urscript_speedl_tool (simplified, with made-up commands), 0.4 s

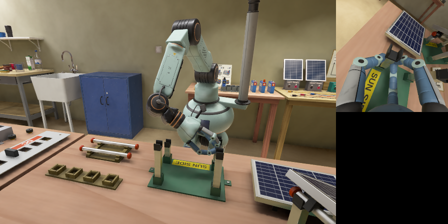R 168 316 550, 81 56 -17, -22 2 -98, 13, tips 0 -22 147, 8 7 143, -6 8 142. Base. Camera 416, 0 32 95, 100 -1 0

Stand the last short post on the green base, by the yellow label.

speedl(in_tool([-0.007, -0.005, 0.005, -0.02, 0.03, 0.12]), a=5)
rq_move(255)
set_thumb([0.000, 0.000, 0.000])
set_index([0.000, 0.000, 0.000])
set_middle([0.000, 0.000, 0.000])
set_base([0.000, 0.000, 0.000])
